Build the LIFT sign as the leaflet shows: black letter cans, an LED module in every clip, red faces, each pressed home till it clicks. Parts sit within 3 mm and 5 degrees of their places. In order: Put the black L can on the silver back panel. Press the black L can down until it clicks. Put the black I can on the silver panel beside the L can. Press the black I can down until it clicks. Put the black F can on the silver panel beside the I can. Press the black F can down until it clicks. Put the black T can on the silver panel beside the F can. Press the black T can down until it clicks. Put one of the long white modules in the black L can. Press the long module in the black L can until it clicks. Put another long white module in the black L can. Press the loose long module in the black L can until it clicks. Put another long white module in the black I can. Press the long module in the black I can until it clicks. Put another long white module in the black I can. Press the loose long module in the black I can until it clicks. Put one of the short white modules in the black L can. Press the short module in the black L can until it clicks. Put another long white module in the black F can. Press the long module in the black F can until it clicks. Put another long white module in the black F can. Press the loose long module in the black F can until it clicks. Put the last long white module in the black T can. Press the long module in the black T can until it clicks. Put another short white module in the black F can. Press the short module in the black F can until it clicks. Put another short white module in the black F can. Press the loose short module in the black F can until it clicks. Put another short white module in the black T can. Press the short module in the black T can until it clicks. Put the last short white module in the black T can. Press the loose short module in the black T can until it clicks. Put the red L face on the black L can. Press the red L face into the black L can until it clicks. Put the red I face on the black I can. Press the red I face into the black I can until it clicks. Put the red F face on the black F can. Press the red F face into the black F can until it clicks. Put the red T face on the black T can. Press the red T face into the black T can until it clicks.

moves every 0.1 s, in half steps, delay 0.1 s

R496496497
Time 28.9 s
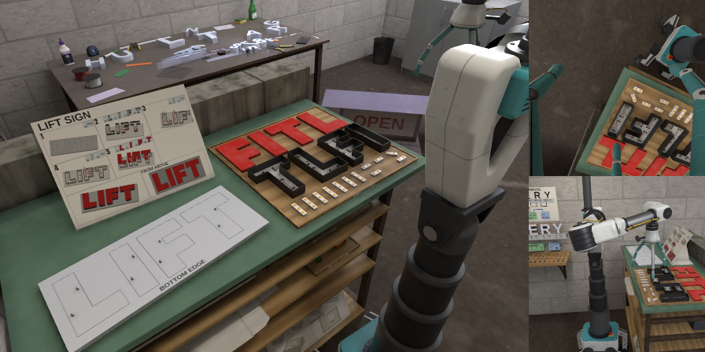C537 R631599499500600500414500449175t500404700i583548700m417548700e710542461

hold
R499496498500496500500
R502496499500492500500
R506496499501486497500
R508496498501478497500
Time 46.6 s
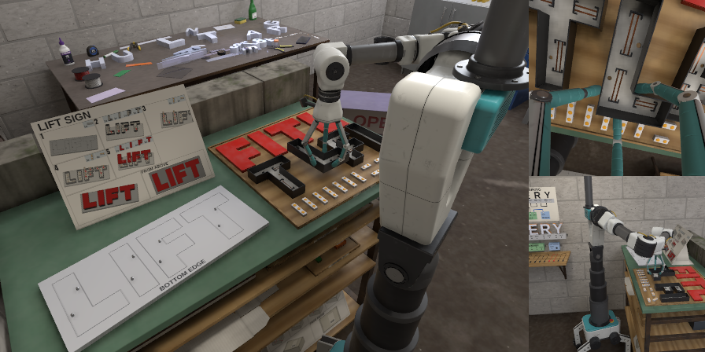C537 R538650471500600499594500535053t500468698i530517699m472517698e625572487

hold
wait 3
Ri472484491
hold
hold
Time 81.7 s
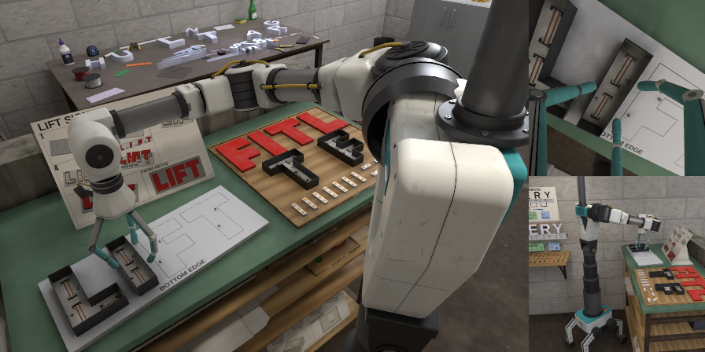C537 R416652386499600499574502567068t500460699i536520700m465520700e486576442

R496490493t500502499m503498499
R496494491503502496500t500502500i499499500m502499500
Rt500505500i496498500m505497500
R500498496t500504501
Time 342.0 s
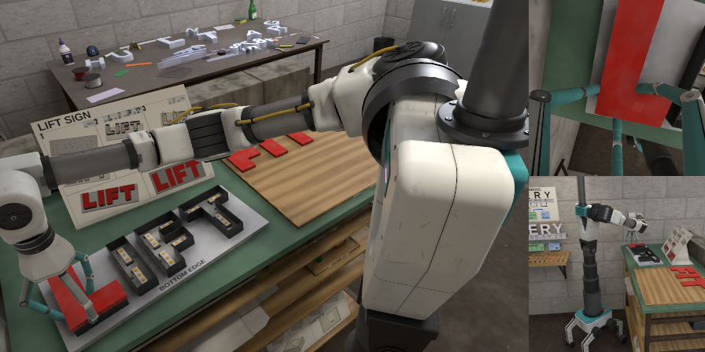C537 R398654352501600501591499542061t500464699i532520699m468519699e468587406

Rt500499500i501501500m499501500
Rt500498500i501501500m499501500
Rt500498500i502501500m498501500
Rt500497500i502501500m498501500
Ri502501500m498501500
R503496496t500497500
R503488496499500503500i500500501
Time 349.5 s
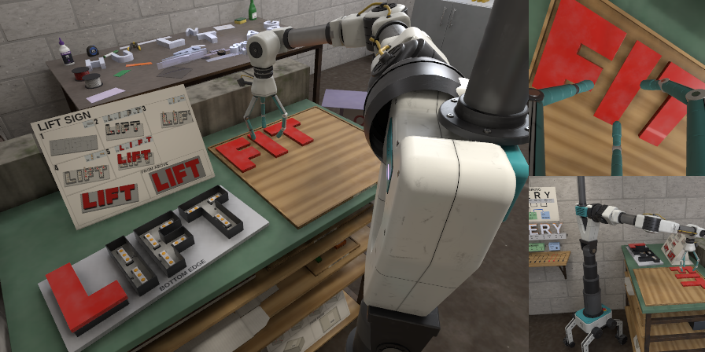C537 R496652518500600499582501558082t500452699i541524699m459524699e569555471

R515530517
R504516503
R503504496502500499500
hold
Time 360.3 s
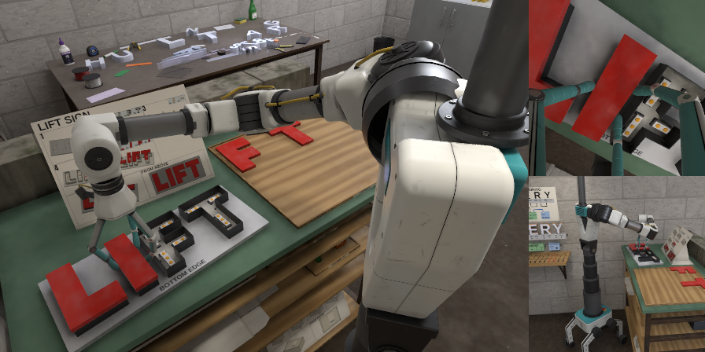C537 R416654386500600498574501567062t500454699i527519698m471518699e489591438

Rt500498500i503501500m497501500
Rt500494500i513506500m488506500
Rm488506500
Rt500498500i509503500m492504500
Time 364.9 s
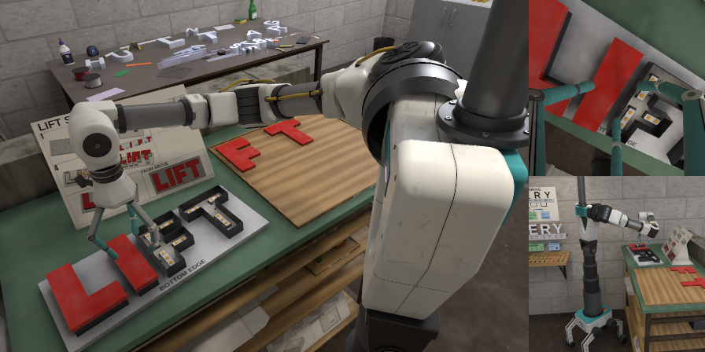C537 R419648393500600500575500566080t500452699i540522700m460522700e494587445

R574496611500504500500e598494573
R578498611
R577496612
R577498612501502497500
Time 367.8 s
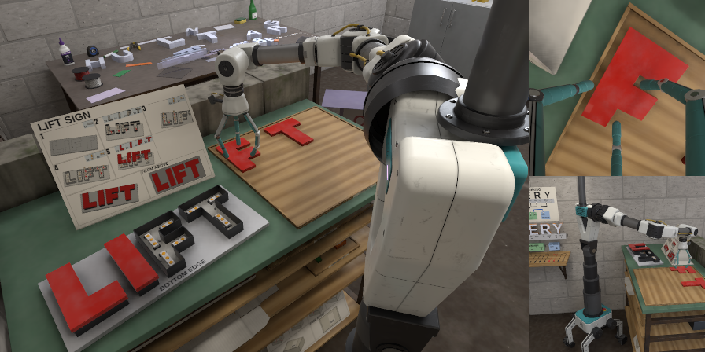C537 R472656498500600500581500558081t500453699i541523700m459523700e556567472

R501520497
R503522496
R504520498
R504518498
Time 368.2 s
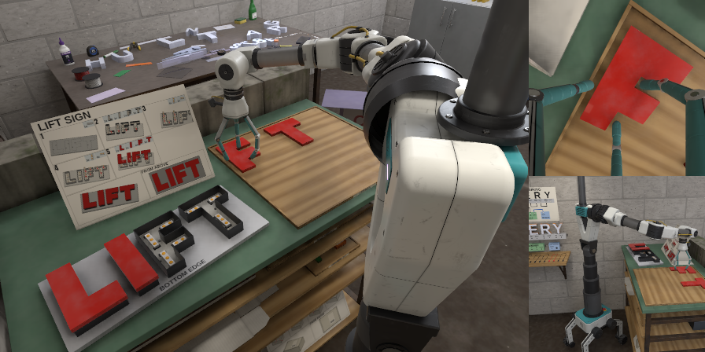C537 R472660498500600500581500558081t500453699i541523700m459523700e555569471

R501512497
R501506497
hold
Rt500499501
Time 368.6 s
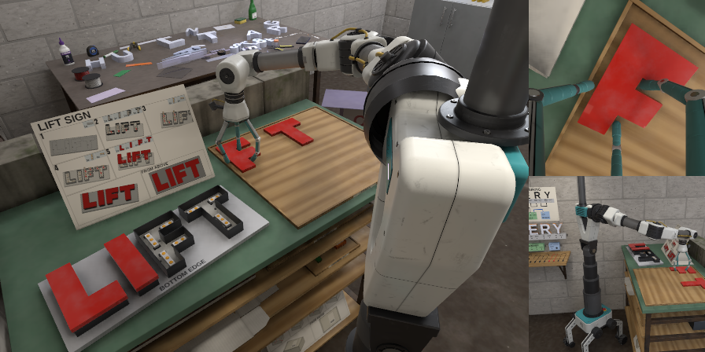C537 R472661498500600500581500558081t500453699i540524700m459523700e555569471

Ri501500500
R501504497502500499500t500503501i498498500m503499500
Rt500508500i493496500m508496500
Rt500512500i490494500m511494500
Rt500512500i490494500m510494500
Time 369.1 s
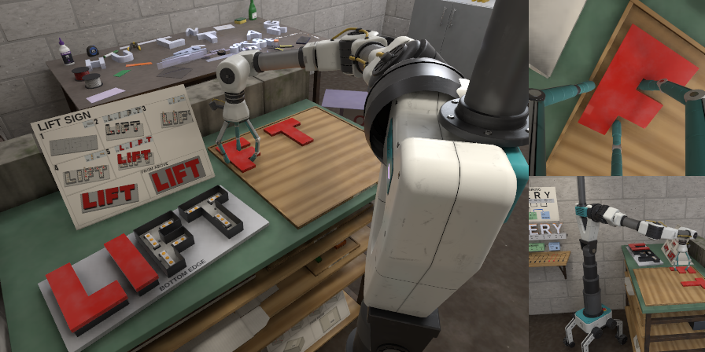C537 R471661498499600499581501558073t500456699i537521700m464521700e555569471

Rt500503499i497498499m503498499
Rt500509498i489491497m511492497
R504500498t500517496i480486494m519486494
Rt500521496i478485494m521485494
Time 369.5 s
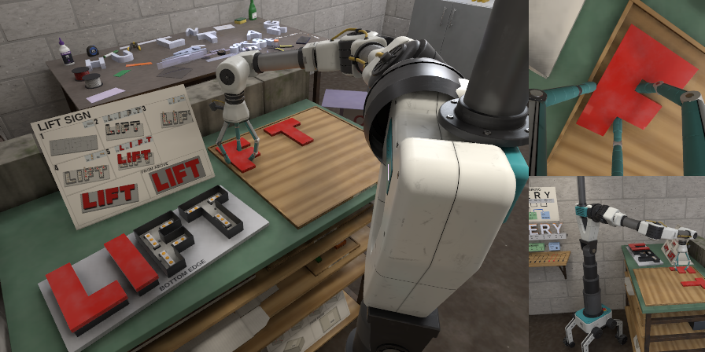C537 R472662498500600500581500558064t500458699i532519699m469519699e555569471

Rt500523496i477484494m521485494
R502494499
R501492497t500521496i478484494m521484494
R501484497i479483494
R501478497
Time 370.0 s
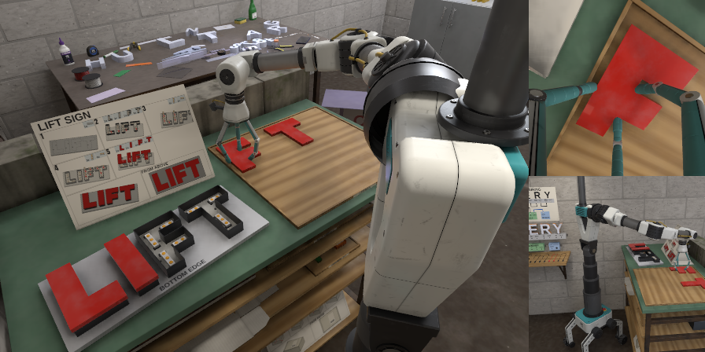C537 R472662498500600500581500558063t500459699i531520699m470519699e555569471

R501474497
R501476497
Ri479483494m520483494
hold
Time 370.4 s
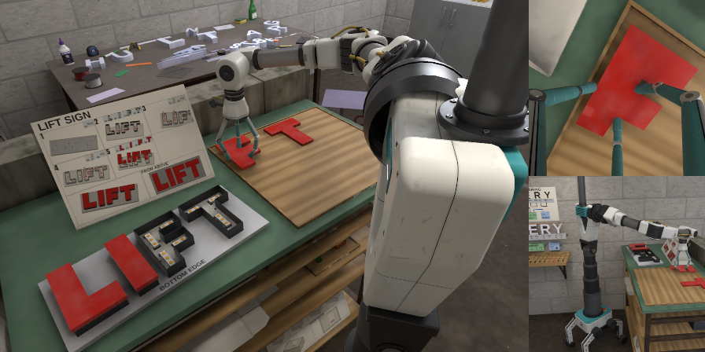C537 R472658498500600500581500558063t500459699i531519699m470519698e556568472

hold
Ri480482494
hold
R503494496
R503486496t500522496i480482494m519482494
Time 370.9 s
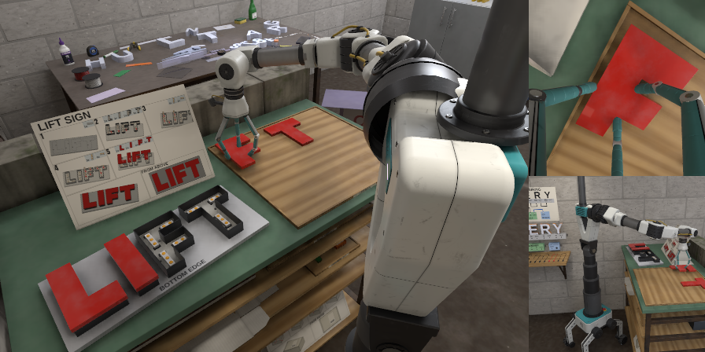C537 R472658498500600500581500558063t500458699i531519699m470518698e556568472

R504476494
R511462486
R524450471i481481494
R546448449
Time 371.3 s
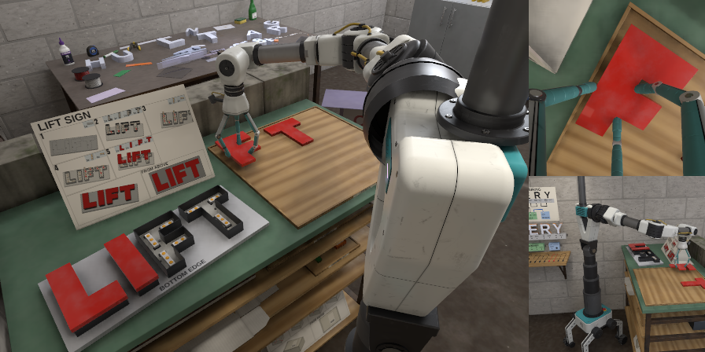C537 R473653496500600500581500558063t500458699i531519699m469518698e559565472

R562456427500498500500
R566470408
R552482397499496498500m518482494
R522492389497496499500
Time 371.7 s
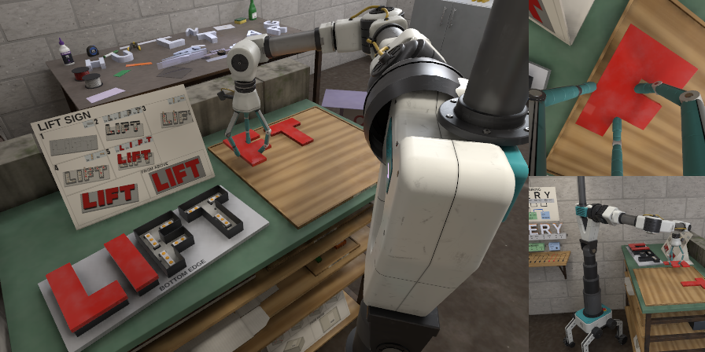C537 R483647483500600501581500559063t500458699i531518699m470518698e570554471

R487496386
R456498386498496501500
R436496387i482481494m517482495
R427498387499496498500
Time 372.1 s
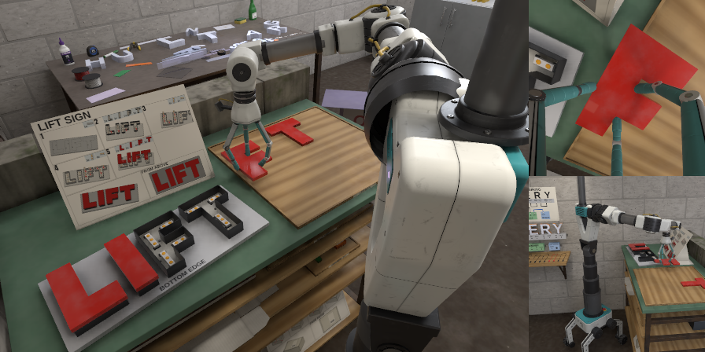C537 R478647464500600500579500561063t500458699i531518699m469518699e566559472

R424496386499496498500e415570499
R424496386e406562495
R424496386500496500500e405562488
R424498386e400562482
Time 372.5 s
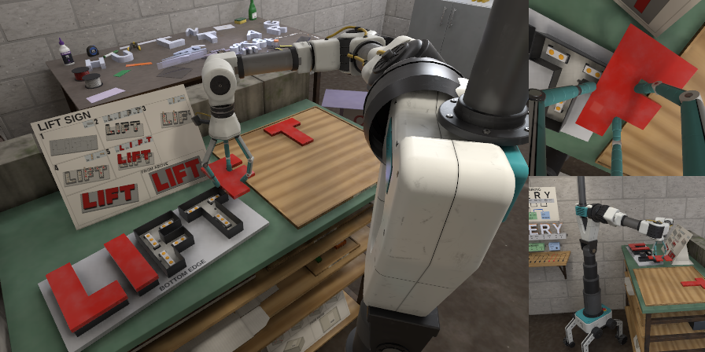C537 R465647444500600500578500563063t500457699i531518699m470517699e550571471

R424498386501496502500
R425496387501496502500i483481495m516482495
R425496387
R425496387500496500500
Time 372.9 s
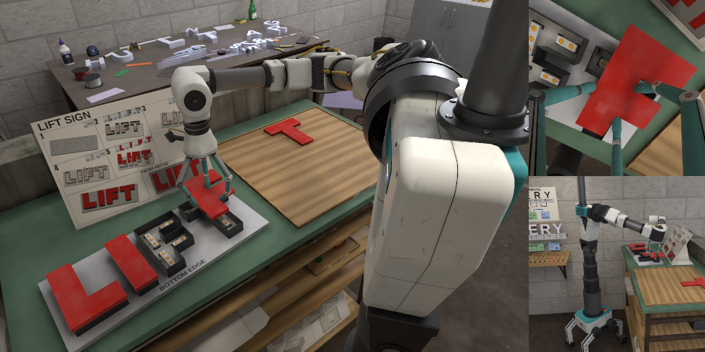C537 R452647425500600500577500564063t500457699i531518699m470517699e530581466

R424498386
R428498388500496500500
R430496394501496502500
R439496407
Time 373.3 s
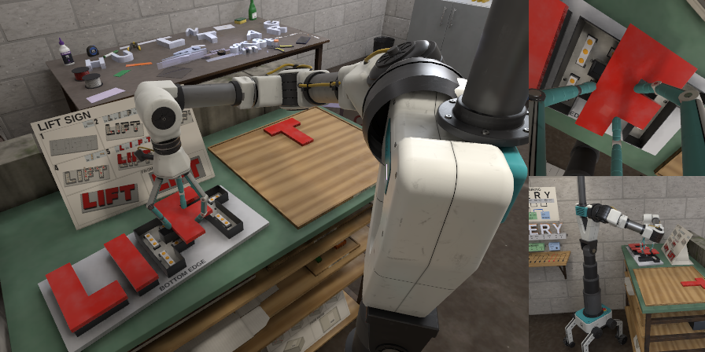C537 R439647406500600500575500566063t500457699i531518699m470517699e511587456

R451498422i484481494m515482495
R466504448
R482508467
R493508486
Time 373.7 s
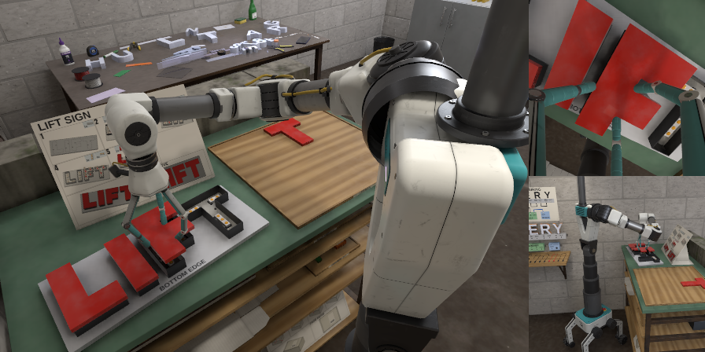C537 R432648396500600500575500566063t500457699i531517699m469517699e501589449

R498502492
hold
Ri485481495m514482496
hold
hold
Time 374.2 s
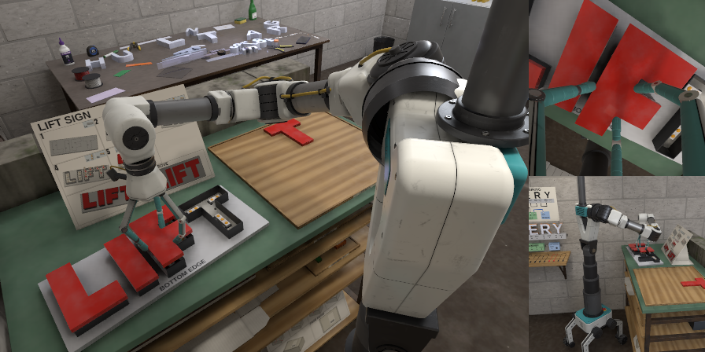C537 R431649395500600500575500567063t500457699i531517699m469517699e501590449

R503502496504500498500
R503506492506500499500
R502508490508500498500
R502508490508500498500
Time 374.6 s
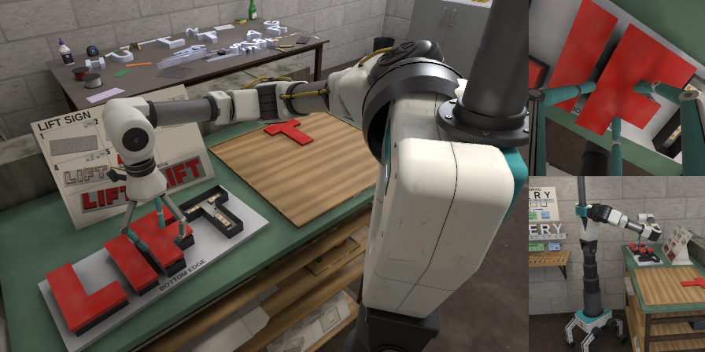C537 R432650395500600502575498566063t500457699i531517699m469517699e500590448

R502508495
R502508495
R501506497
R502502499
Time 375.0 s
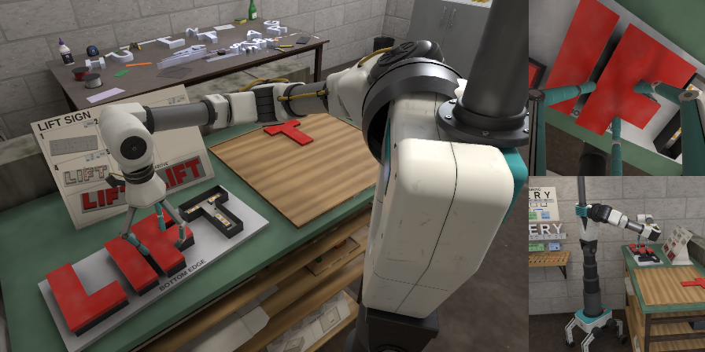C537 R432652394501600505575496566063t500457699i531517699m469517699e499590447

R503500505
R503498510
R503500510498500501500
R503500505495500503500
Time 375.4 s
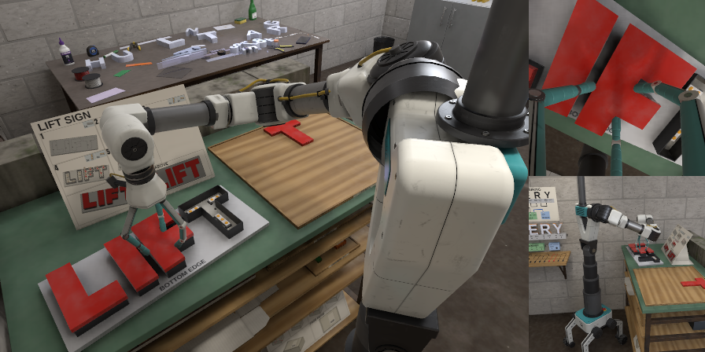C537 R432652395501600505575496566063t500457699i531517699m469516699e500590447

R502502504494500505500
R502502504494500505500
R503502501
R502502499496500502500
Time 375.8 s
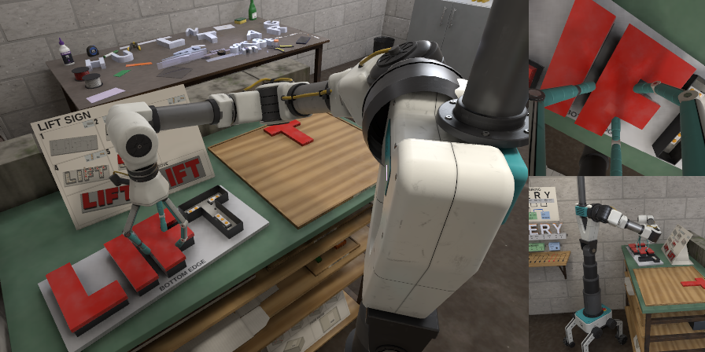C537 R432653396499600501575500567063t500456699i531517699m469516699e503591449

R500504496
R500504496
hold
R500500496
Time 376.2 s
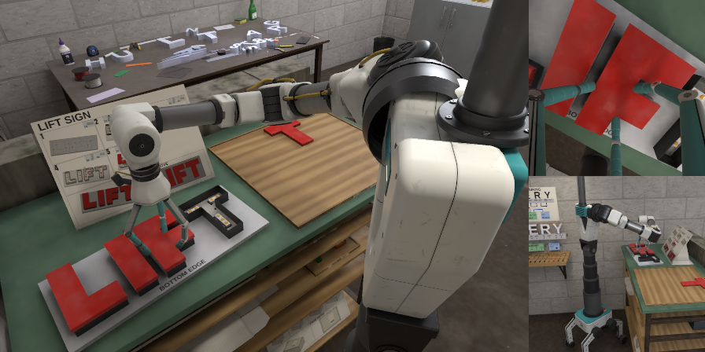C537 R432654396499600499575501567063t500456699i531517699m469516699e503591449

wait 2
Rt500512499i493491498m507491498
Rt500499500i500500501m500500501
Ri501500500m499500500
Rt500499500i501500500m499500500
Rt500498500i502500499m498500499
Rt500497500i502500500m498500500
Rt500493500i510505500m489506500
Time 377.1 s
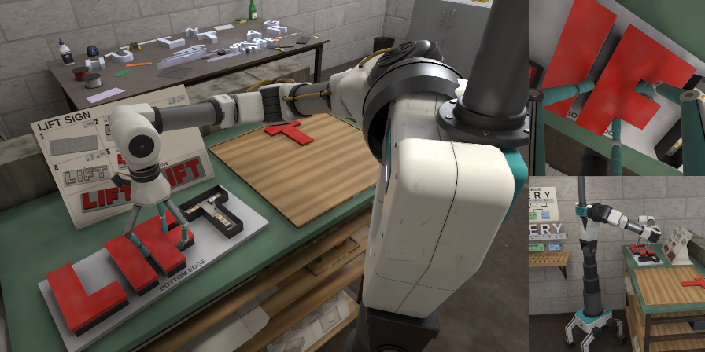C537 R432654396499600500575501567069t500453699i533519699m467518699e503591449

Rt500496500i512506500m488507500
Rt500499501i509505500m491506500
Rt500502501i507504500m499502500
R502494499i507504500m502500500
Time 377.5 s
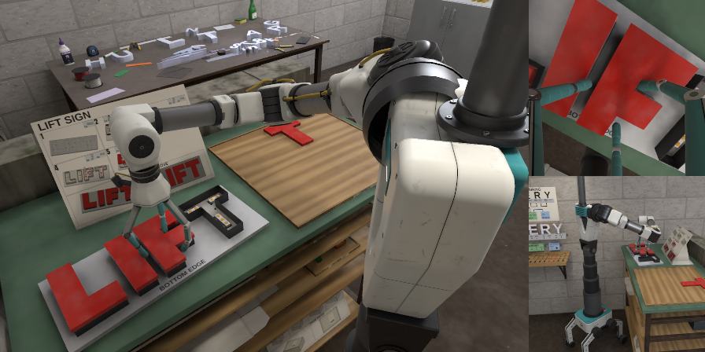C537 R432654395499600499575501567083t500450700i538522699m456525699e503592449

R502486499501500497500i508505501
R500478500t500501500i509505501
R500476500
R499482498502500499500
R501486497
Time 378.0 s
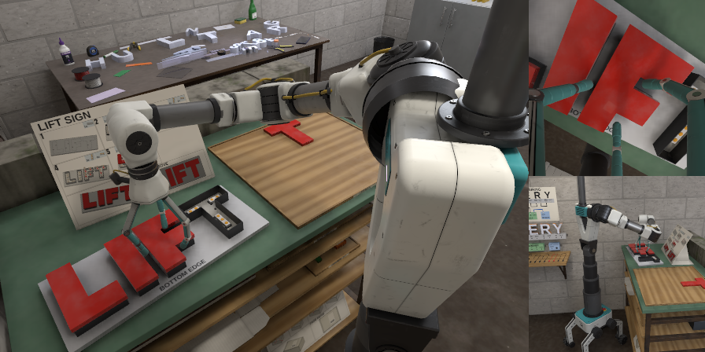C537 R432651395500600500575500567087t500451700i546527700m457524699e502590449

R501490497t500505500i498498500m504498501
R500492500i497498500m504498501
Rt500505500i496498500m504498500
R499496503t500505500i496498500m505497500
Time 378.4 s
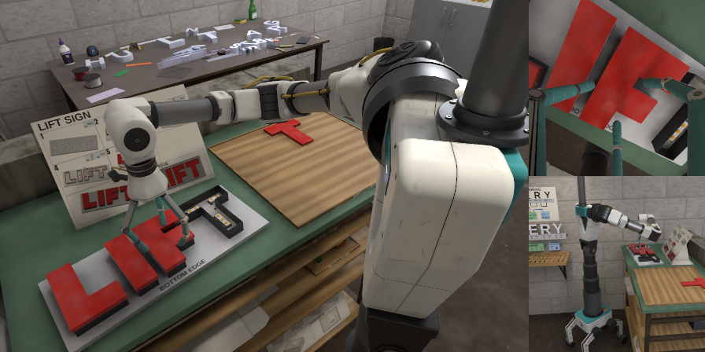C537 R432650396500600500575500567081t500456700i545525700m461523700e502590449

R498496501t500505500i496498500
R496496502t500505500i496498500m504497500
R498496501t500505500i496498500m505497500
R498496501t500506500i496498500m505497500
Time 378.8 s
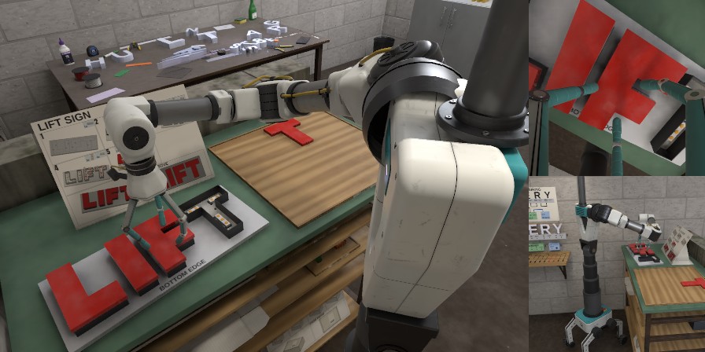C537 R431649396500600500575500567070t500462700i540523700m466520700e501589449

R498498501500502500500t500506500i495497500m505497500
R498498501t500506500i495497500m505497500
R498500501t500506500i495497500m505497500
R500502500t500506500i495497500m505497500
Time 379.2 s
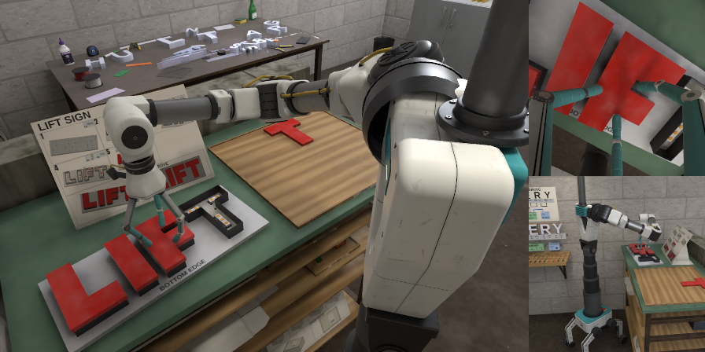C537 R430649397500600500575500566056t500470700i535520700m472516700e501589449

R502504499t500506500i495497500m505497500
R502506499t500506500i495497500m505497500
R501510497t500506500i495497500m505497500
R501516497t500506500i495497500m505497500
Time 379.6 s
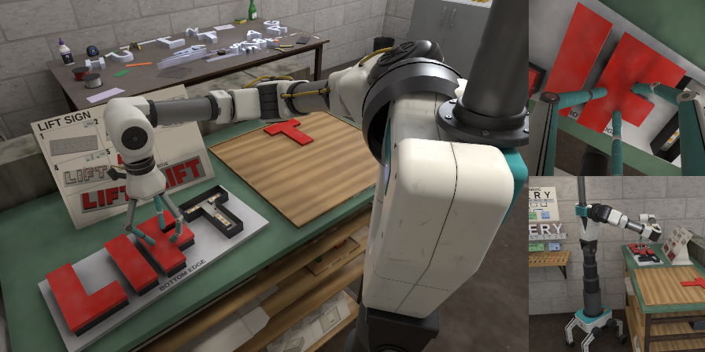C537 R430650397500600500575500566041t500478700i529517700m478512700e502590449

R501520497t500506500i495497500m505497500
R501522497t500506500i495497500m505497500
R501528497t500506500
R501530497t500506500
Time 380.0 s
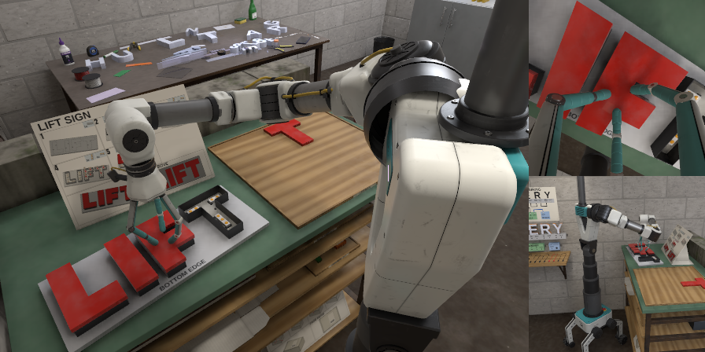C537 R430651397500600500575500566034t500484700i527516700m480512700e502590449

R502530499t500506500
Rt500506500
Rt500507500
Rt500507499i500498499
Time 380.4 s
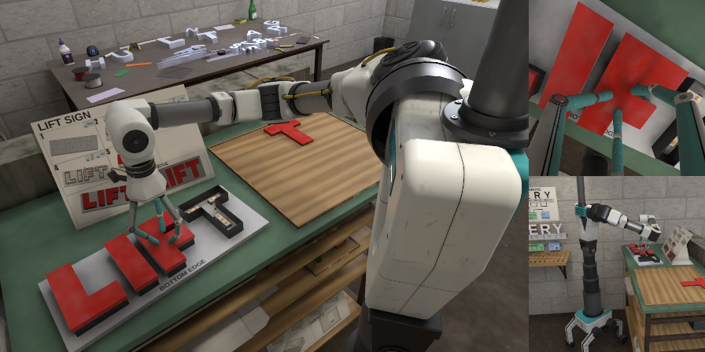C537 R430652397499600500575501566032t500487700i525516700m480513700e501590449

Rt500507499
Rt500507499i501499500m500497500
R506526504t500490499i491495500m501496500
R508516503t500487499i490494500m501495500
